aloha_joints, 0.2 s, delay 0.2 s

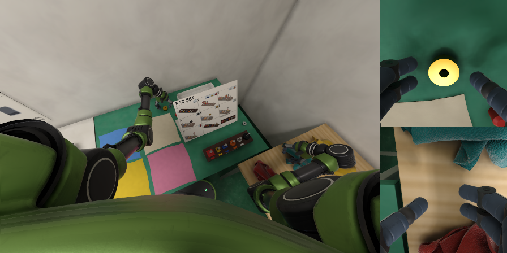R joints 57 9 105 44 -111 102, 372 -530 882, 0 0 -100, -78 -62 0, 34, tips 0 -26 145, 12 25 146, -12 25 146. L joints 13 31 63 40 -93 92, 653 282 829, 0 0 -100, 22 -98 0, 57, tips 0 38 146, 12 -37 146, -12 -37 146. Torso joints 628. Base. Head 8 62. Camera 98 8 1615, 46 7 -88, 14 -99 0
[0.232, 0.543, 1.092, 0.702, -1.628, 1.605, 0.46, 0.000, 0.038, 0.146, 0.012, -0.037, 0.146, -0.012, -0.037, 0.146, 0.987, 0.151, 1.828, 0.759, -1.936, 1.778, 0.27, 0.000, -0.026, 0.145, 0.012, 0.025, 0.146, -0.012, 0.025, 0.146, 0.628, 0.000, 0.000, 0.000, 0.139, 1.081]

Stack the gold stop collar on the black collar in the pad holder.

[0.231, 0.543, 1.061, 0.702, -1.599, 1.580, 0.46, 0.000, 0.038, 0.146, 0.012, -0.037, 0.147, -0.012, -0.037, 0.146, 0.987, 0.151, 1.827, 0.759, -1.935, 1.778, 0.27, 0.000, -0.026, 0.145, 0.012, 0.026, 0.147, -0.012, 0.025, 0.146, 0.628, 0.000, 0.000, 0.000, 0.139, 1.080]
